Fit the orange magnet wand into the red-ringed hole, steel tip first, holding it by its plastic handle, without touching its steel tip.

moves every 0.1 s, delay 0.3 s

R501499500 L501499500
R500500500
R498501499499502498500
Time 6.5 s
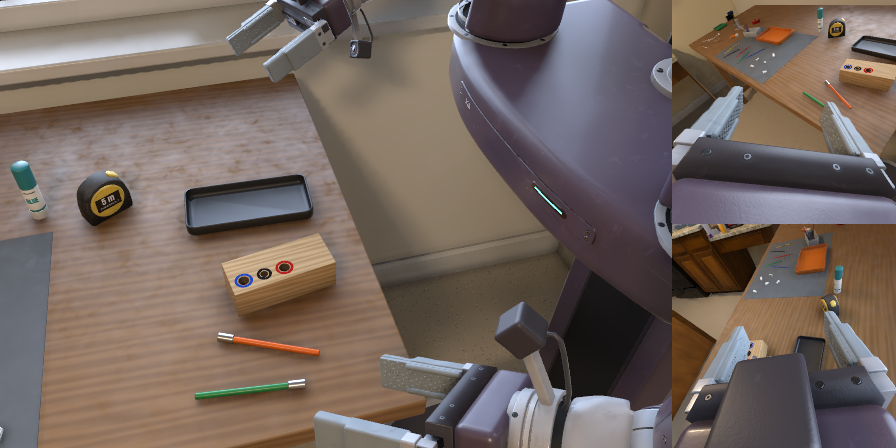C544 R474606430425535444444511582094e515517467 L506614314414533540551541576094e551527281

R494504498496504496500
R490506497494506494500
R486509495492508491500
R483512493489511488500e483505482 Le500500499
R481515491487514487500e481507476 Le500500498
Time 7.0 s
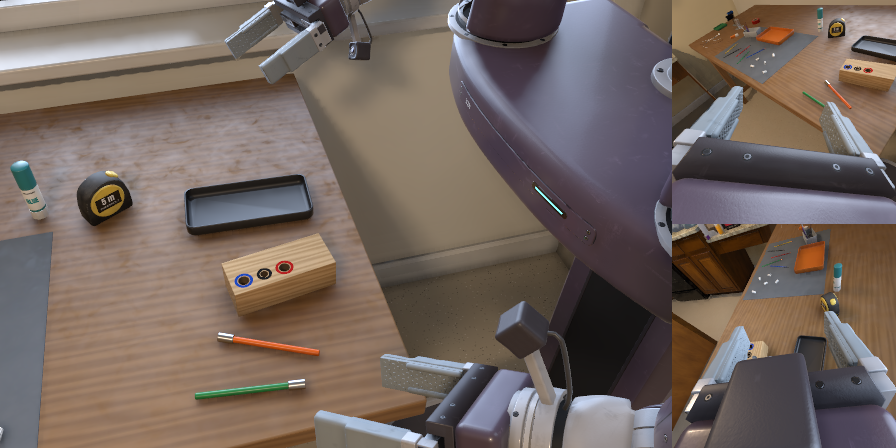C544 R473607429424536445447515583094e513518466 L506614314414533540551541576094e551527281

R479518489486517485500
R479520487485520484500
R481521485483523484500
R484522483482525484500
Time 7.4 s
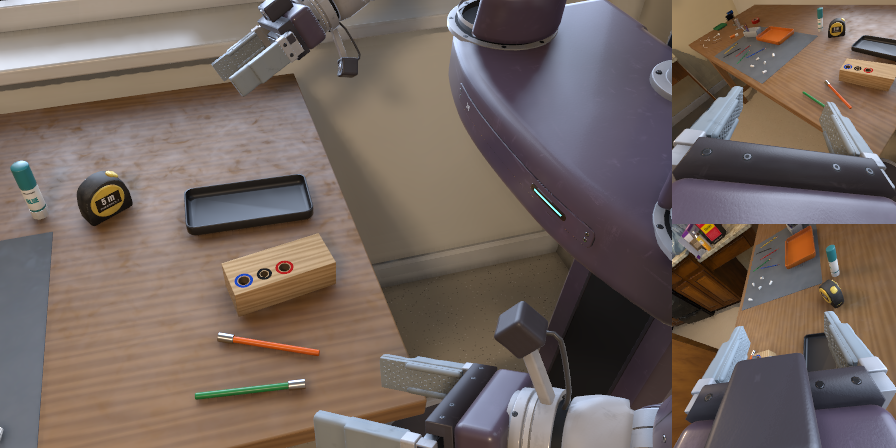C544 R465613427423541452465536586094e506520459 L506614314414533540551541576094e550527281

R488523481481527485500
R492522479480530487500
R496520479480532489500
R498517480480533493500
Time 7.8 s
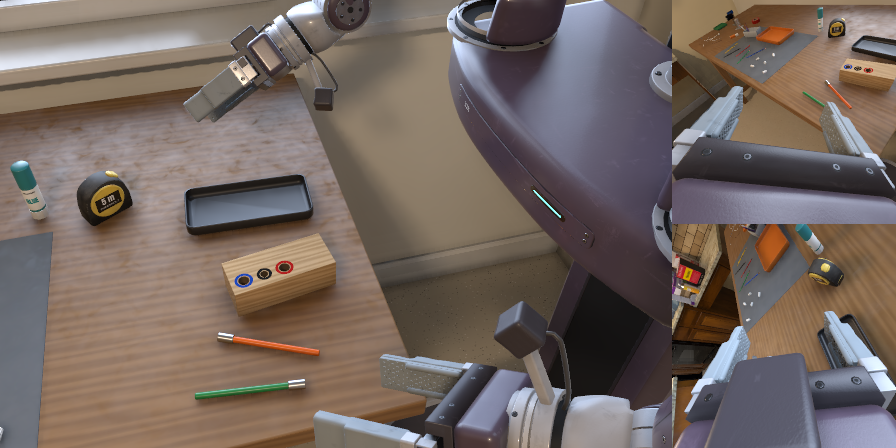C544 R456624420421552468510563577094e492526438 L506614314414533540551541576094e550527281

R497513479478534497500
R495509476475535500500
R496505470471536502500
R503504464468536503500
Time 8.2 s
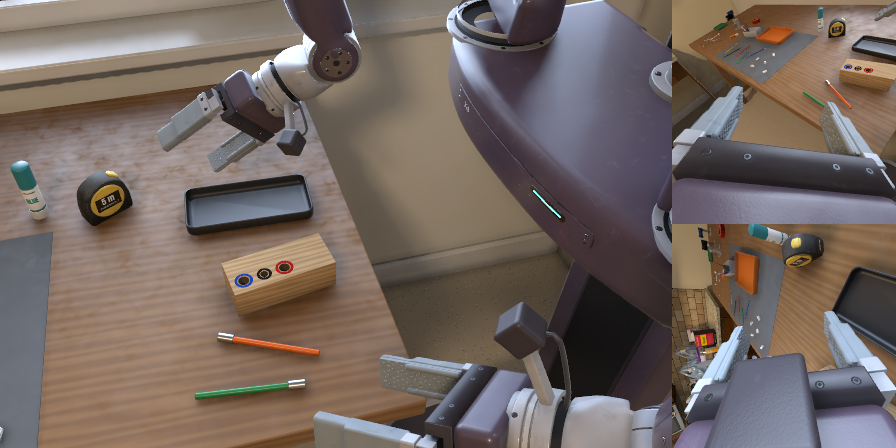C544 R454633411419558490549577541094e489532411 L506614313414533540551541576094e550527281

R513504459465535503500
R523507456463534503500
R530510455463532502500
R535511456463530501500
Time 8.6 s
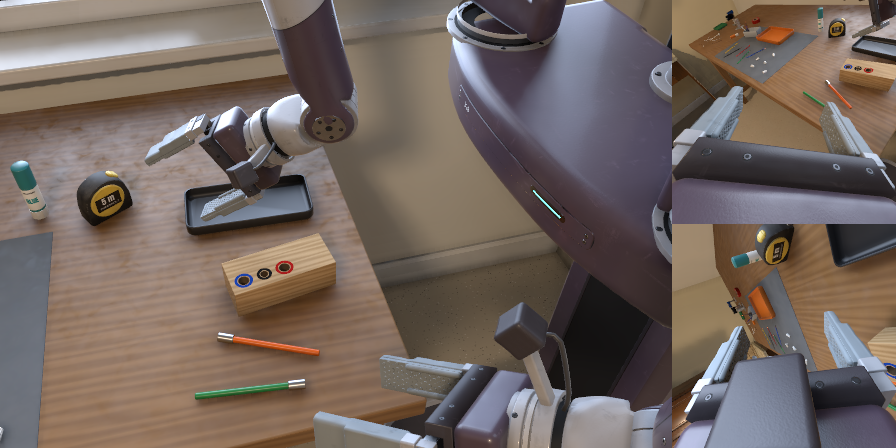C544 R453636398418556510553582476094e498534386 L506614313414533540551541576094e550527281

R539512458465528499500
R542513461468525498500
R542513465471522497500
R539512469474519496500
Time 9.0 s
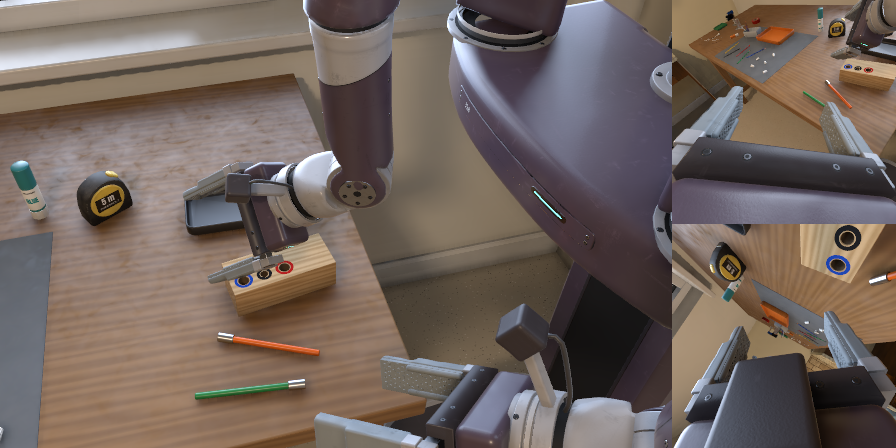C544 R466640379422561516524553418094e515536370 L506614313414533540551541576094e550527281

R535510475479516495500
R529507481484512495500
R522505486488509496500
R513503493493505497500
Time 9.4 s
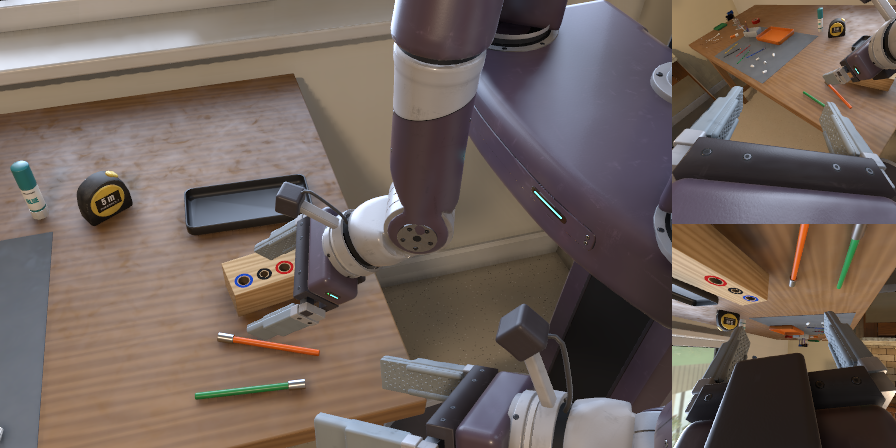C544 R484646364429570514495514401094e529536363 L506614313414533540551541576094e550527281

R505501498497502498500
hold
R500499501
hold
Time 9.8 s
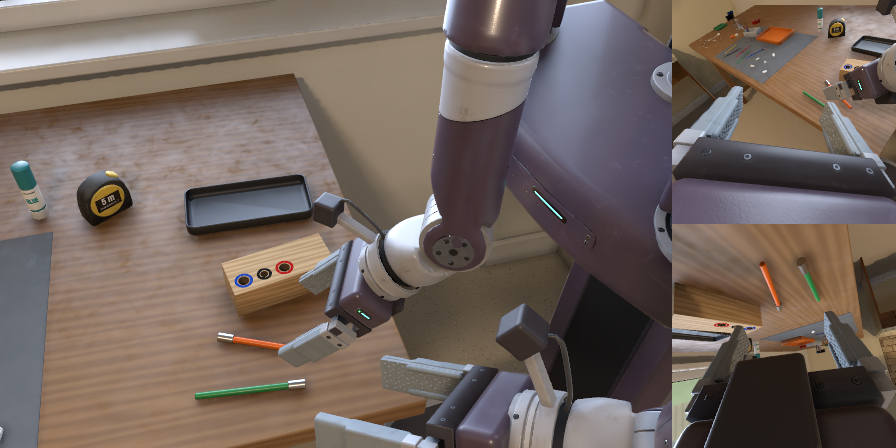C544 R492648359434574511484500401094e535537367 L506614313414533540551541576094e550527281

hold
hold
hold
hold
hold
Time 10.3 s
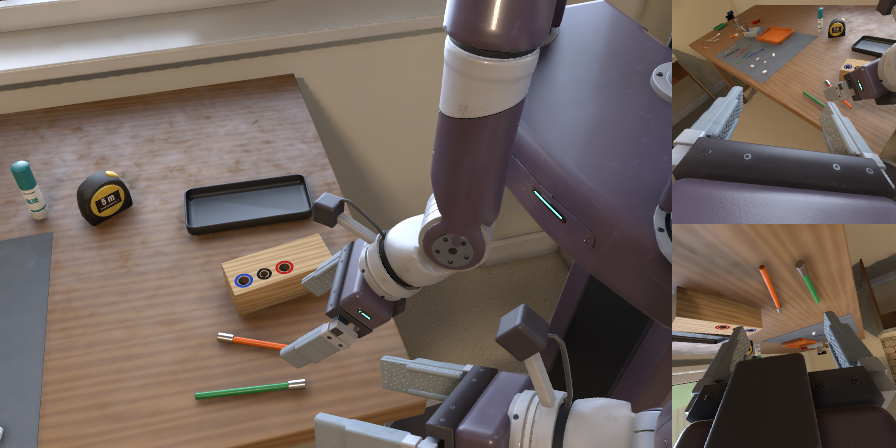C544 R492648359435575511483500401094e534536367 L506614313414533540551541576094e550527281

hold
R501499503
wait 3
R493505505500500500460
R485512509500499501460
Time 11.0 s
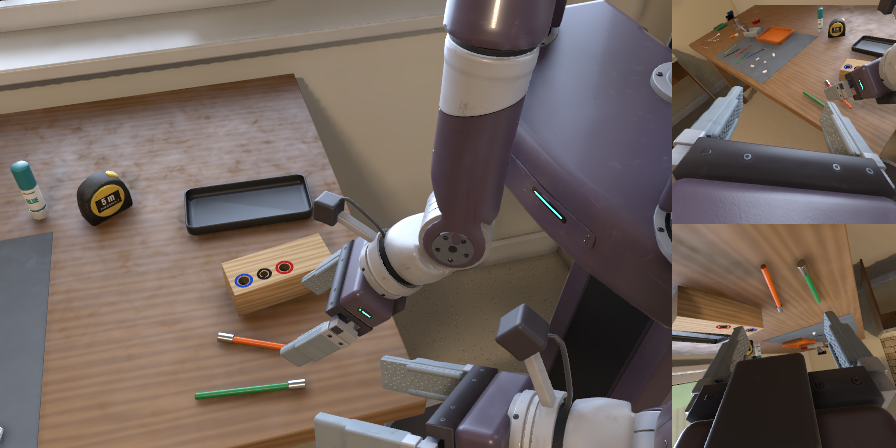C544 R492648360435575511483500401094e535536367 L506614313414533540551541576094e550527281

R481517511500499501460
R480520511500500500474
R482523509
R485524507
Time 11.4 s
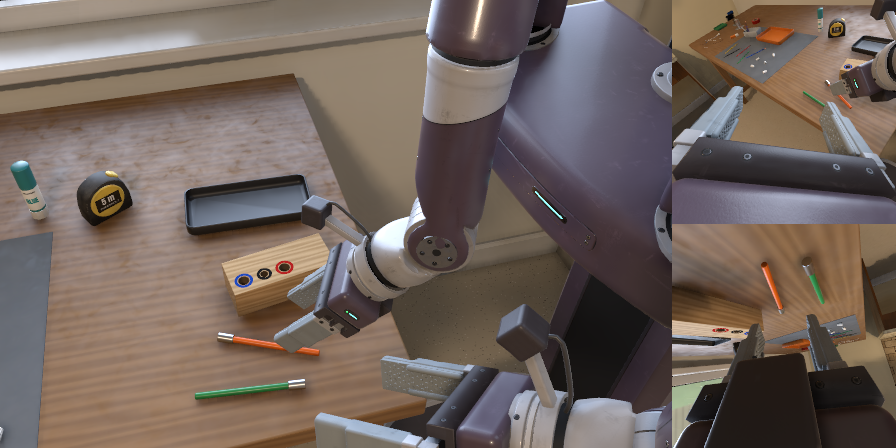C544 R486653362434574511484500401040e530542370 L506614313414533540551541576094e550527281

R489520504499499501500
R493515503
R498509502
R500505501
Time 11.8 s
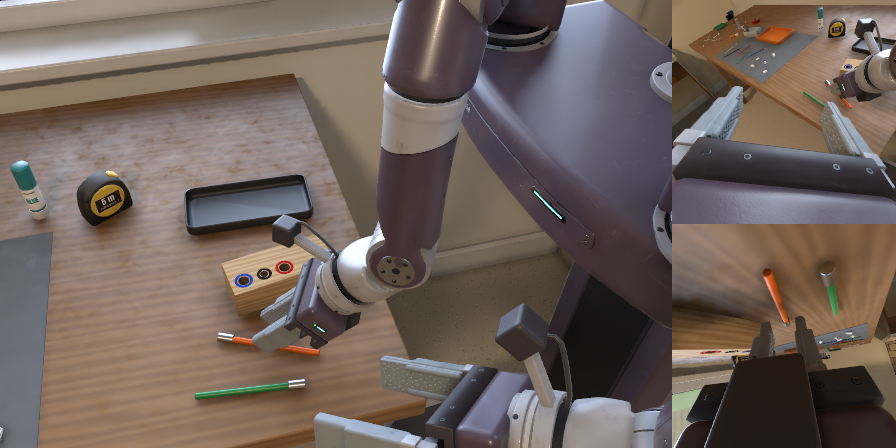C544 R479663365434575511484500401028e525552372 L506614313414533540551541576094e550527281

hold
hold
hold
R501500501500500500472
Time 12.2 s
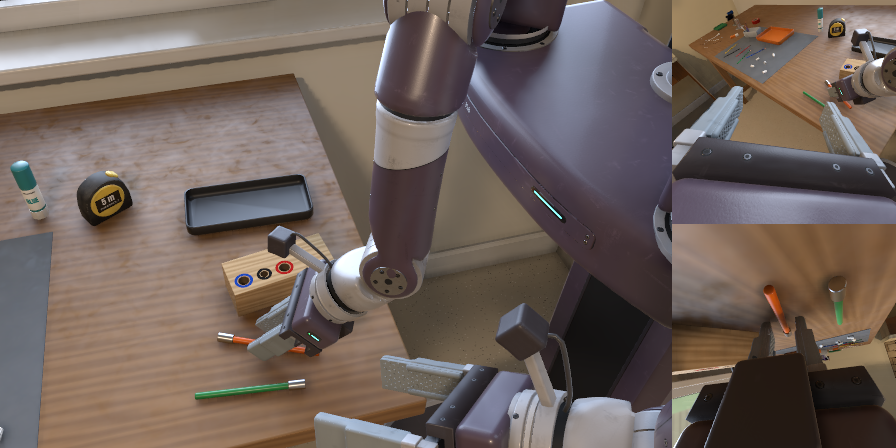C544 R479666365434574510484500401028e525555372 L506614313414533540551541576094e550527281

hold
R500499501
hold
hold
hold
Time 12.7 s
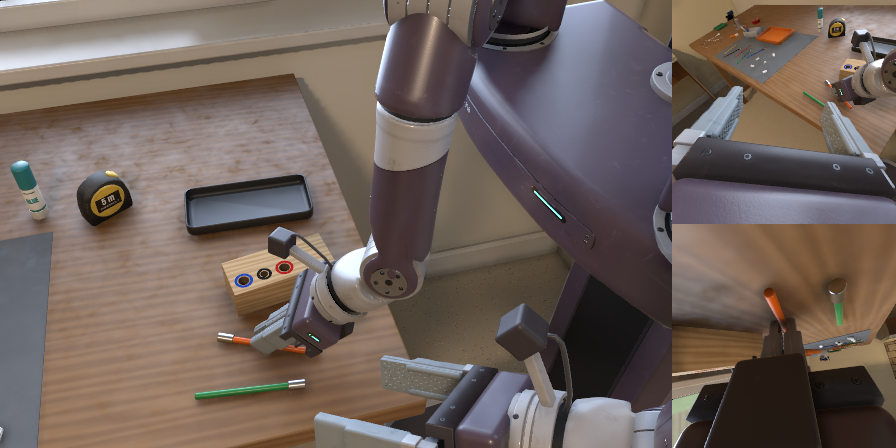C544 R479666365434574510484500401007e524555372 L506614313414533540551541576094e550527281

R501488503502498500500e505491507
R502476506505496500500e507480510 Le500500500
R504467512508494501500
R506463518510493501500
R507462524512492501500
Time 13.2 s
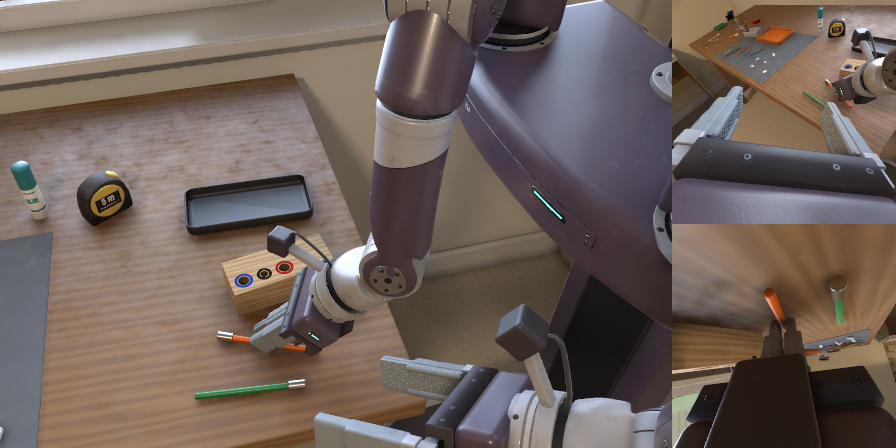C544 R479662366434574510487502401007e526550375 L506614313414533540551541576094e550527281

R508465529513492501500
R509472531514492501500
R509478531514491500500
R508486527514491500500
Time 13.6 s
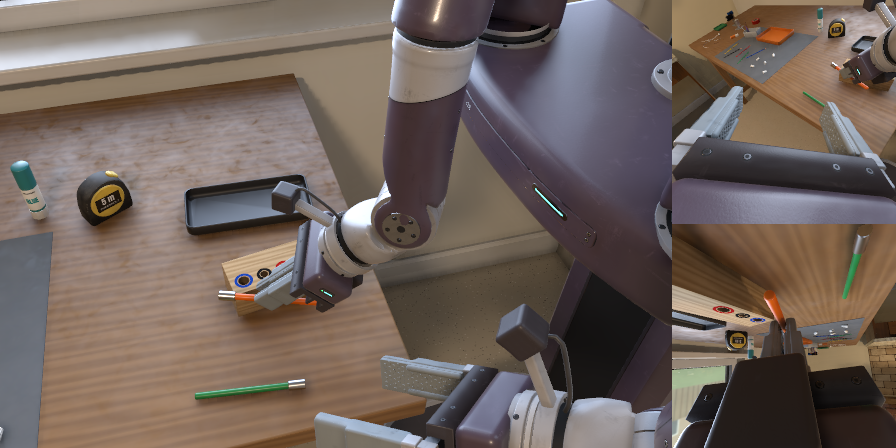C544 R481647374432572513498516401007e529536380 L506614313414533540551541576094e550527281

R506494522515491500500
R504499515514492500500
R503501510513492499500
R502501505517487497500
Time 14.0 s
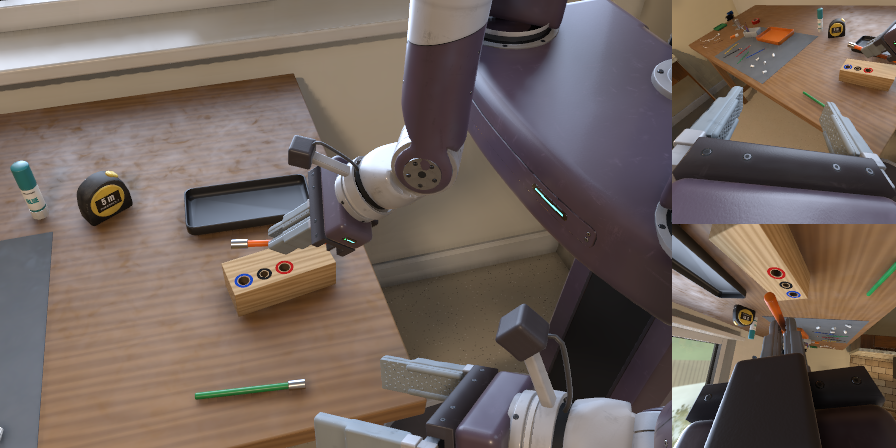C544 R485639385430569518511536407007e531531383 L506614313414533540551541576094e550527281

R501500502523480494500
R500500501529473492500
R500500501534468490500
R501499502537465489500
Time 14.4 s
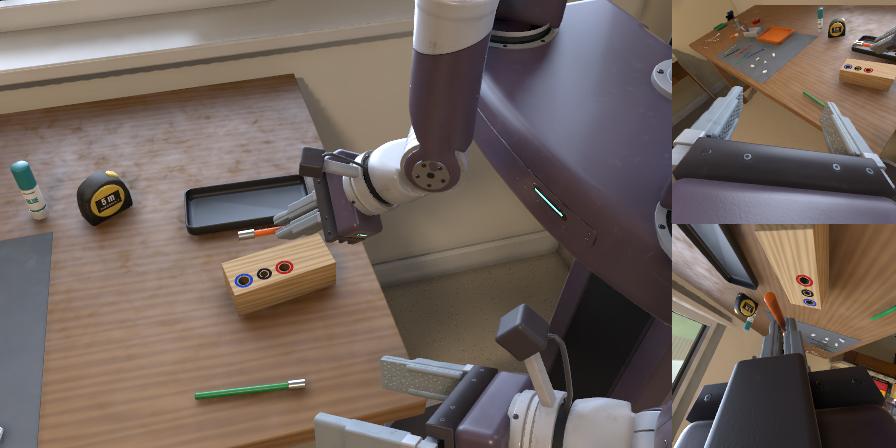C544 R485640388428566522525553419007e530532381 L506614313414533540551541576094e550527281

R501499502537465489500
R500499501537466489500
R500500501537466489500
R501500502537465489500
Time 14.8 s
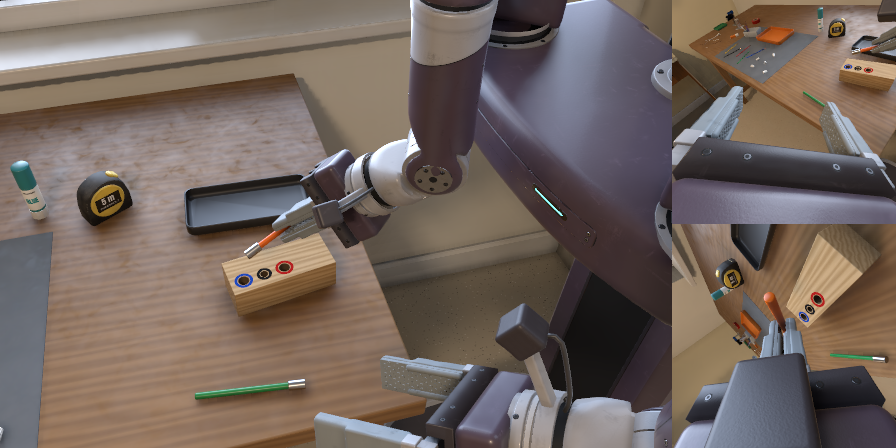C544 R486640388428566522560575473007e528532376 L506614313414533540551541576094e550527281

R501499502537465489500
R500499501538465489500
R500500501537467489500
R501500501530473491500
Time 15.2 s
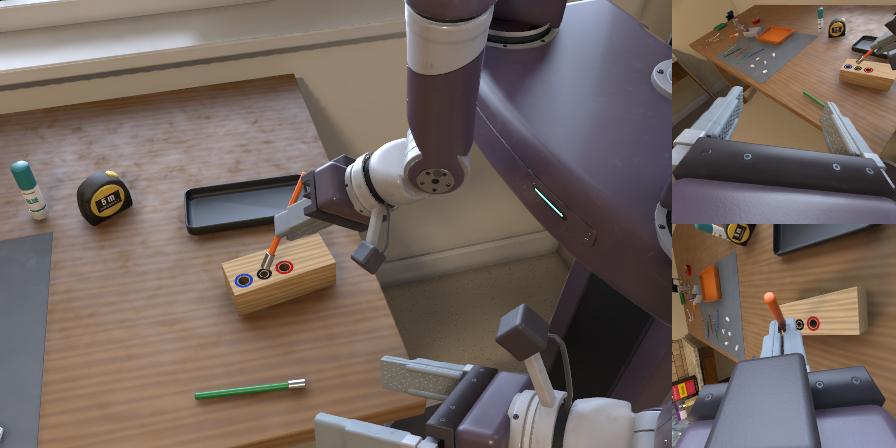C544 R486640389428566521565553555007e526532371 L506614313414533540551541576094e550527281

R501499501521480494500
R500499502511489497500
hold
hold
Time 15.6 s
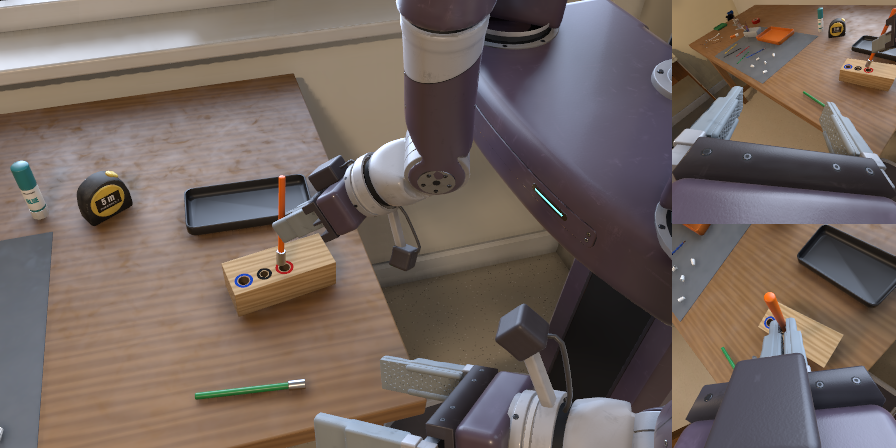C544 R486640388428566522535507594007e525532368 L506614313414533540551541576094e550527281

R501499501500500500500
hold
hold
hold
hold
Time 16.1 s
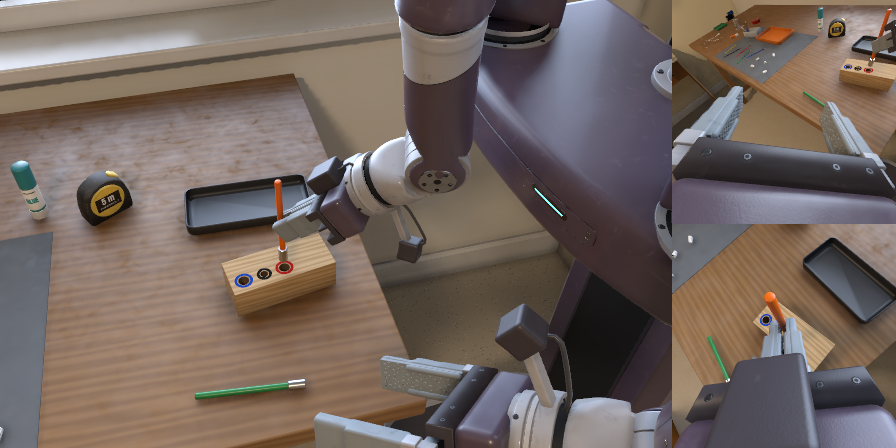C544 R485640388428566522529500596007e524532368 L506614313414533540551541576094e550527281

R501505500
R501510500
R501509500
R501506501
R501505501
R501504502
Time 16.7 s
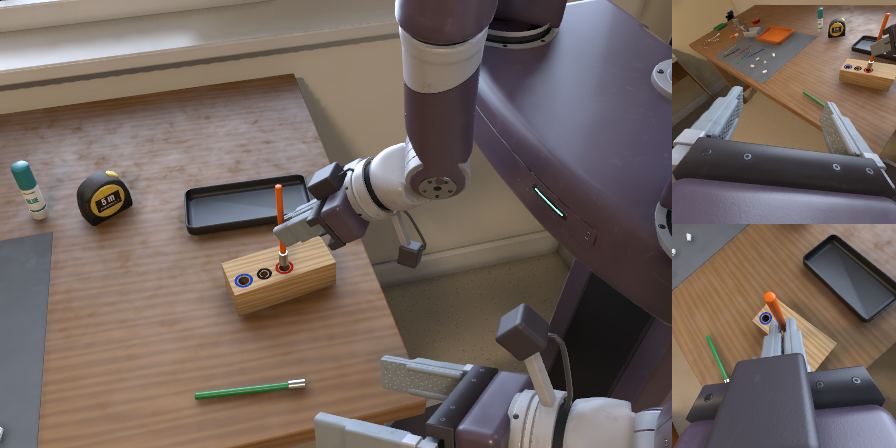C544 R486642388428566522529500596007e524536367 L506614313414533540551541576094e550527281

R501502502
hold
hold
hold
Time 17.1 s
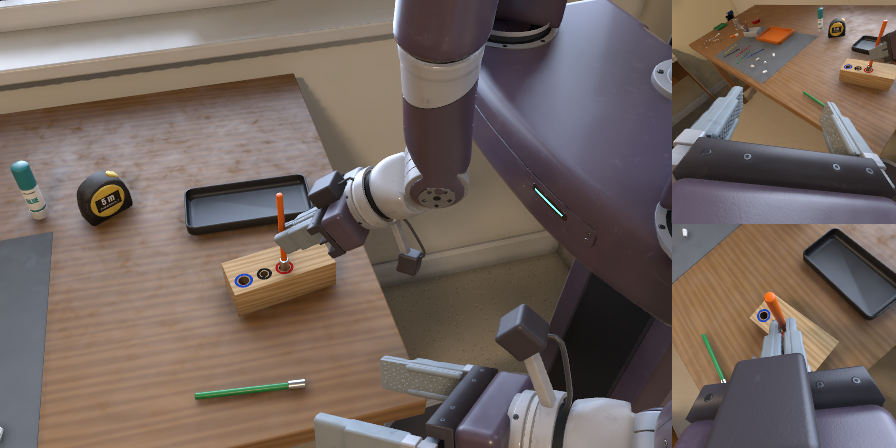C544 R486644388428566522529500596007e524537366 L506614313414533540551541576094e550527281

hold
R500499501
R500499500
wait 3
R501505501
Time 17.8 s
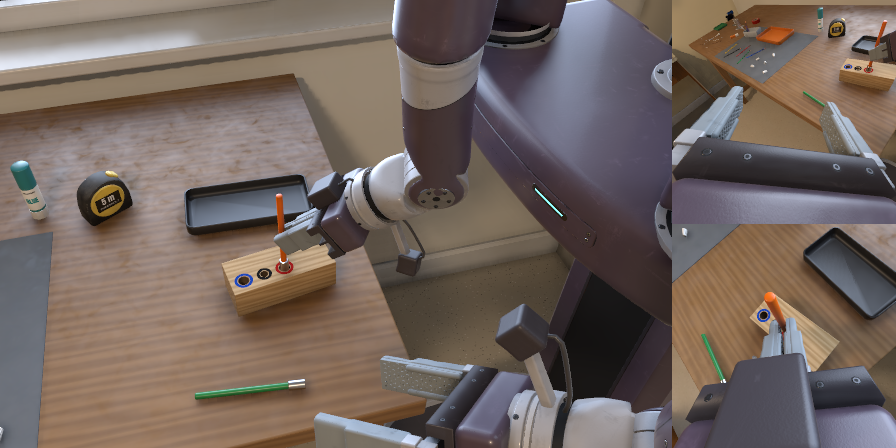C544 R486645388428566522529500596007e524537366 L506614313414533540551541576094e550527281

R501511502
R501514502
R501513501
R501509501
R500506501
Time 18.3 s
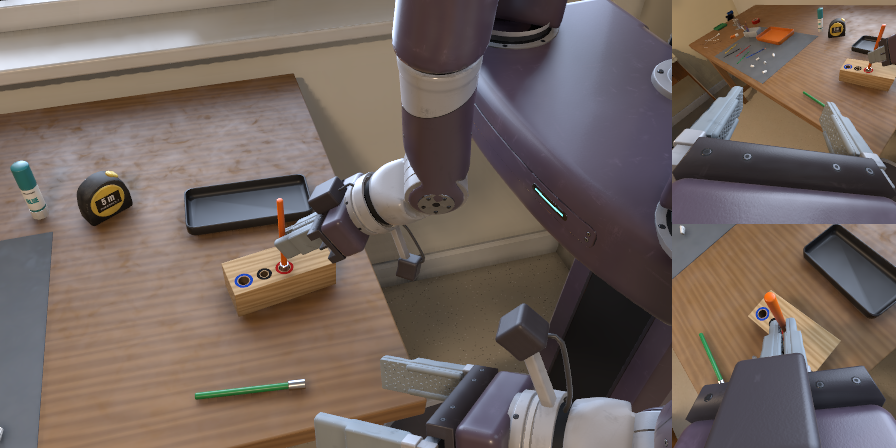C544 R486648388428566522529500596007e524542365 L506614313414533540551541576094e550527281

R500504501
R501503501
R501503501500500499500
hold
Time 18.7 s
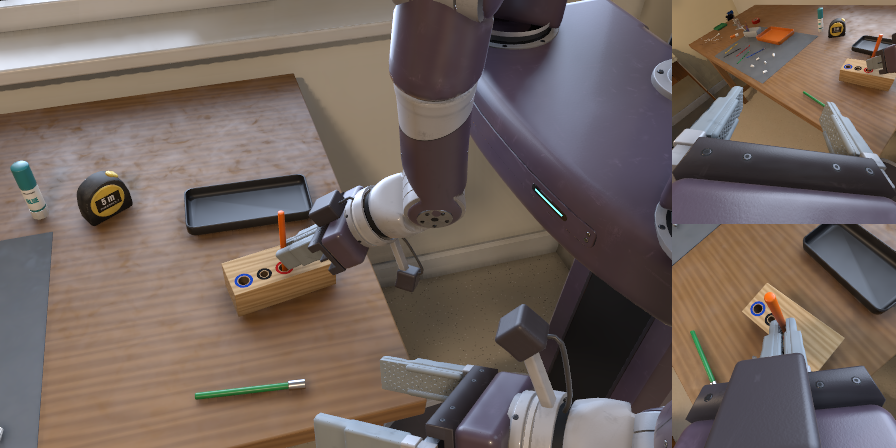C544 R486652388428566522529500596007e523545364 L506614313414533540551541576094e550527281

hold
R500503501499500498539
hold
hold
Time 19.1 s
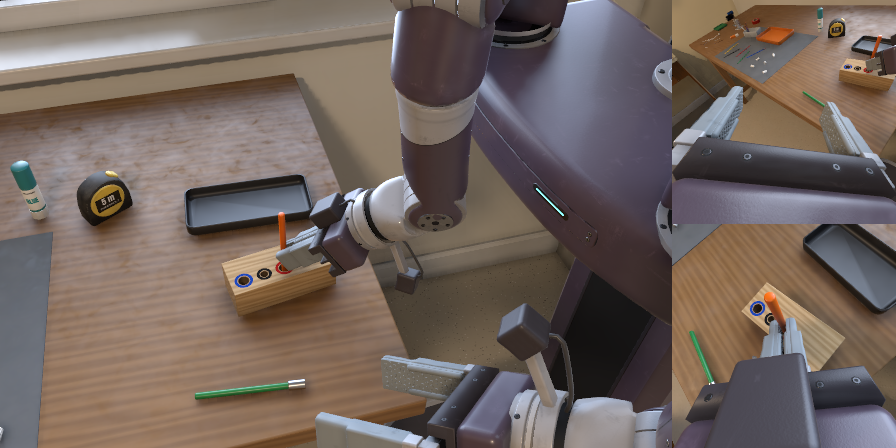C544 R486652388427565522529500596007e523546364 L506614313414533540551541576094e550527281

R501499501500500500500
R503498501
R511495498
R518492496
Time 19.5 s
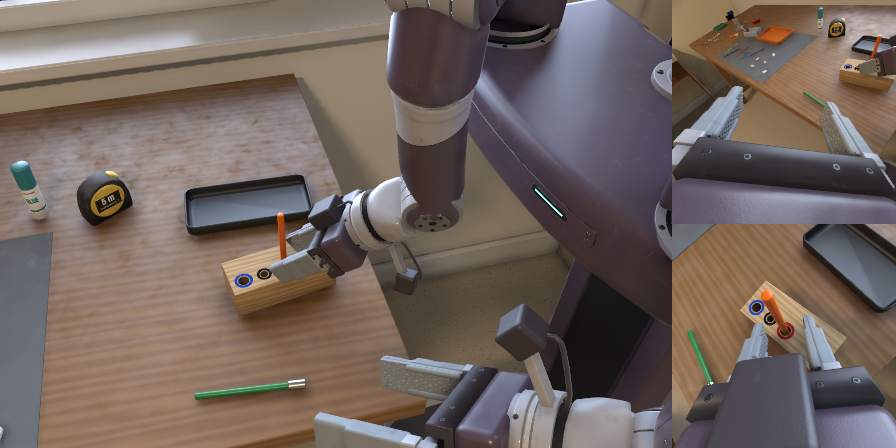C544 R485653388428566522529500596046e523546364 L506614313414533540551541576094e550527281

R517493496
hold
R502499500
hold
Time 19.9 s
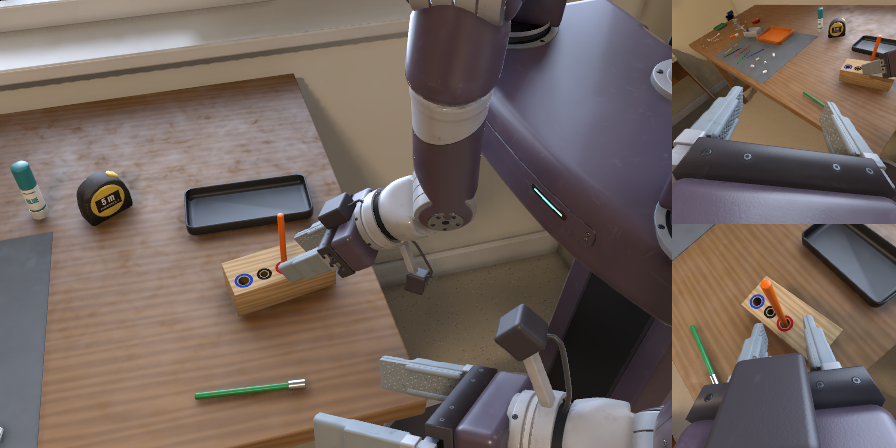C544 R490651387428566522529500596046e530544362 L506614313414533540551541576094e550527281

hold
hold
hold
hold
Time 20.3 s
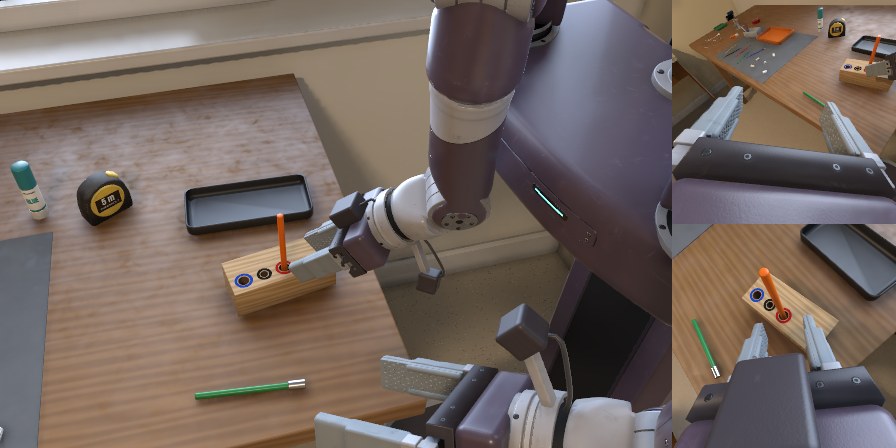C544 R491650386428566522529500596046e530544362 L506614313414533540551541576094e550527281

hold
hold
R499485502
R497469502
R497459503
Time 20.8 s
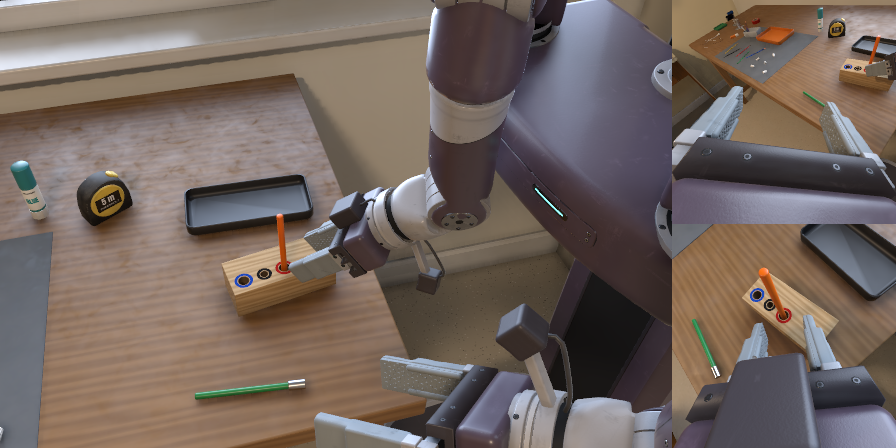C544 R491650386428566522529500596046e530544362 L506614313414533540551541576094e550527281

R498455504500500500500
R500458503
R500466502
R500480502
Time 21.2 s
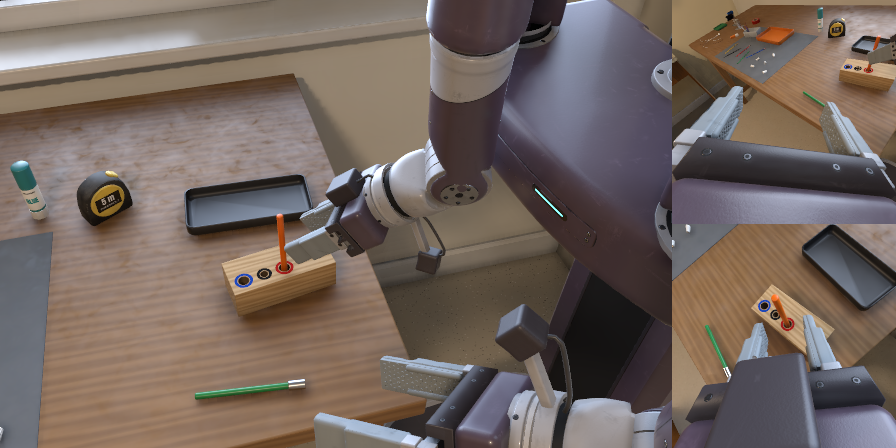C544 R490639386428566521529500596046e530532366 L506614313414533540551541576094e550527281

hold
R500499501
hold
hold
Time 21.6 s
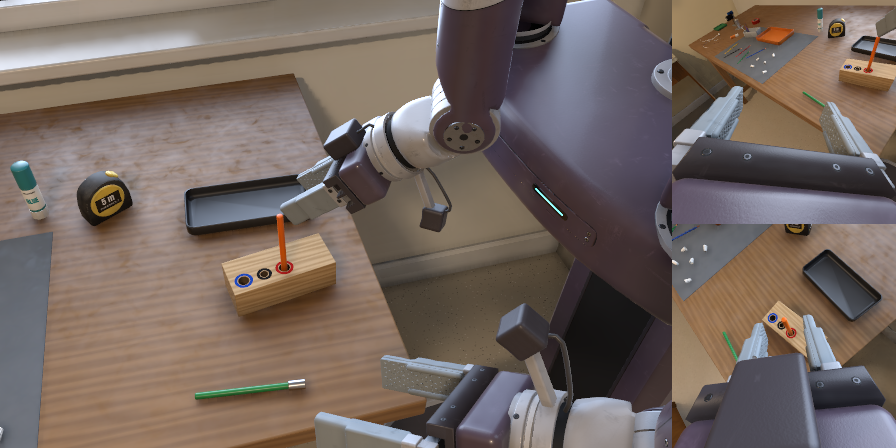C544 R490625387428566521529500596046e532517373 L506614313414533540551541576094e550527281

hold
hold
hold
hold
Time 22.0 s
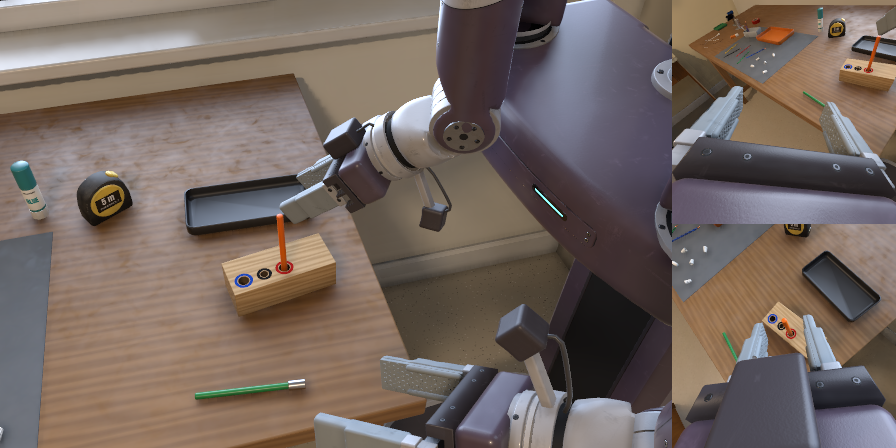C544 R490625387428566522529500596046e532517373 L506614313414533540551541576094e550527281

hold
hold
hold
hold
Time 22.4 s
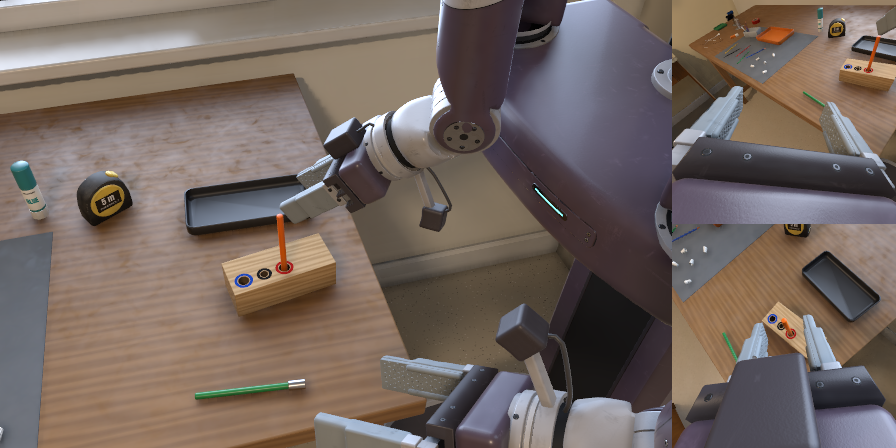C544 R490625387428566522529500596046e532517373 L506614313414533540551541576094e550527281

hold
hold
hold
hold
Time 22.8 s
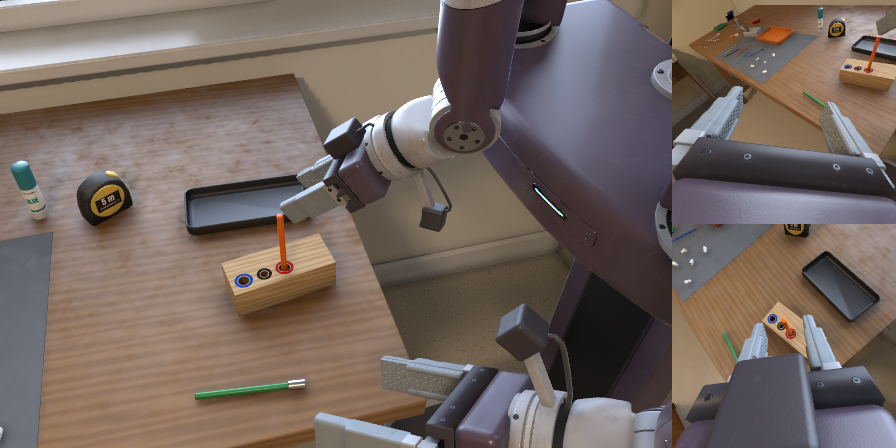C544 R490625387428566522529500596046e532517373 L506614313414533540551541576094e550527281

done
